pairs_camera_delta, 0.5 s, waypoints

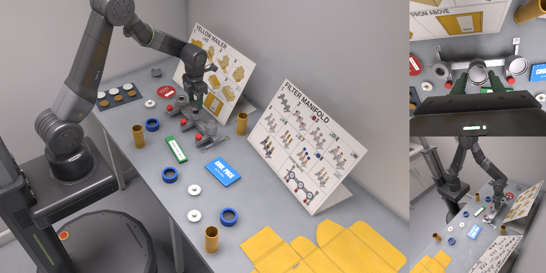R -38 -137 1485, 0 70 71, 58 58 -57, 51. Base. Camera 1087, 0 -70 -71

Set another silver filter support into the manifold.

position x=+0 y=+21 z=+21 rotation rx=+0.2 ry=+0.6 rz=+0.5 grip=-2 | base forward=+0 left=+0 turn_left=+0.0
